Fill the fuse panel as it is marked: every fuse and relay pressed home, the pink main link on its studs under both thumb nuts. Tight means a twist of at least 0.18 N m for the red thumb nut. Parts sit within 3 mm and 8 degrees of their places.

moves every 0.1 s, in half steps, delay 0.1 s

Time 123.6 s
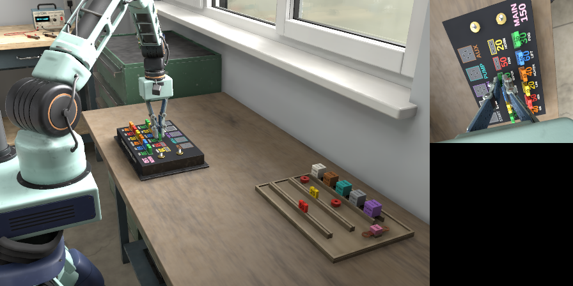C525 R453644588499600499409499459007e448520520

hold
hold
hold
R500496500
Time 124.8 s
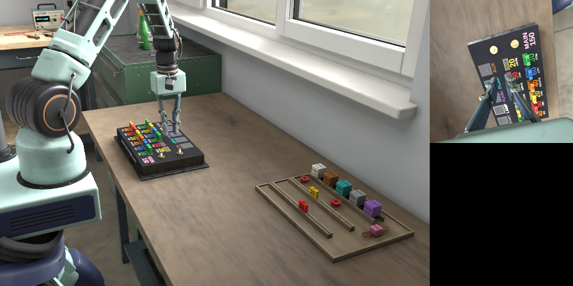C525 R466637576500600500409499459021e452513510

R581500424
R581500424
R581500424
R581500424
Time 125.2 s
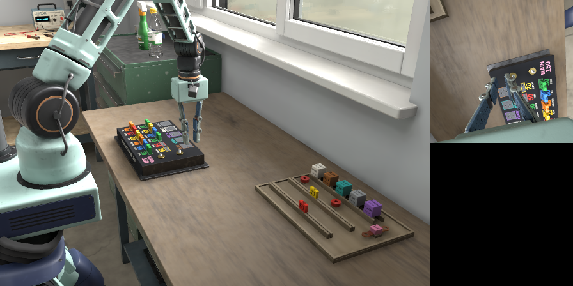C525 R483637560500600500409500458021e458509500

R581500424
R579500423
R581500424
R581500424
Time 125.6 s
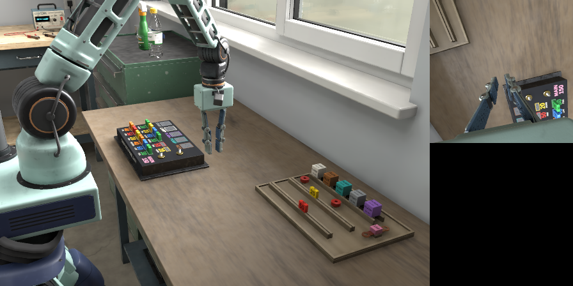C525 R503637541500600500409500458021e466508487

R581500424
R580500425
R580500425
R580500425
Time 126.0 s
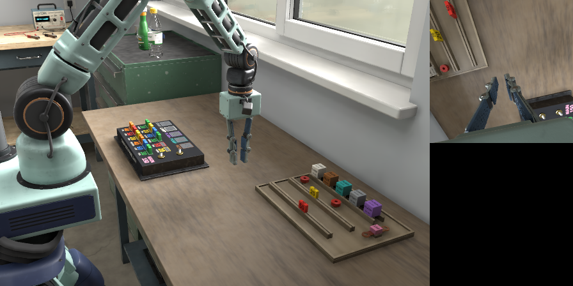C525 R521637524500600500409500458021e473510478

R578500425
R581500424
R581502424
R581502424
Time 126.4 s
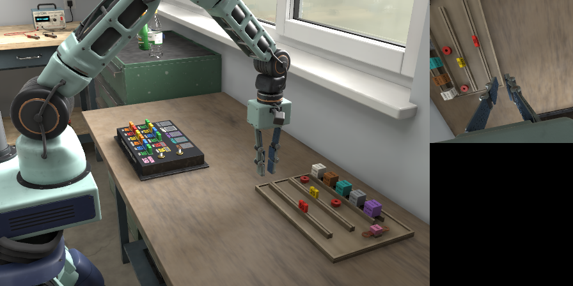C525 R538637508500600500409500458021e479514470

R577504426
R572508433
R559516445
R540526463
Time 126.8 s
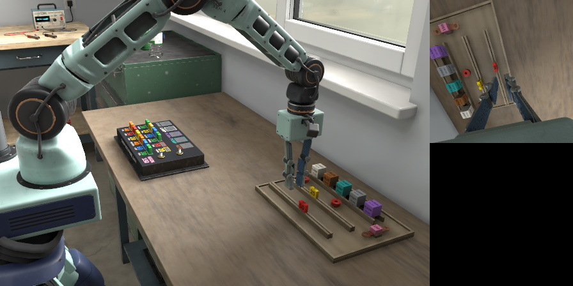C525 R552638495500600500409500459021e485519464

R521526481
R507518494
R500510500
hold
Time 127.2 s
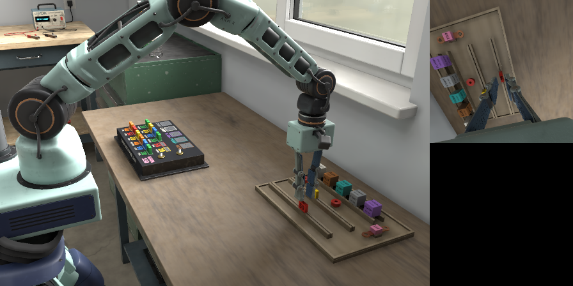C525 R556643491500600500409500459021e489524462

hold
hold
R500510500
R501522503
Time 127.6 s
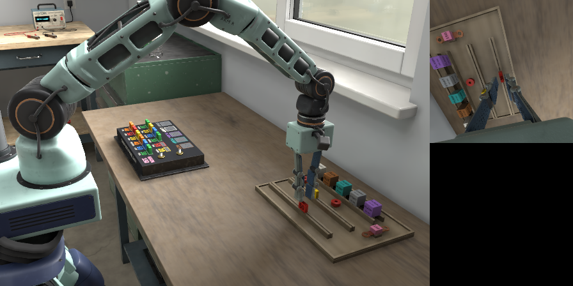C525 R556644491501600500409501459021e489524462

R499528502
R500526500
R500518500
R500510500
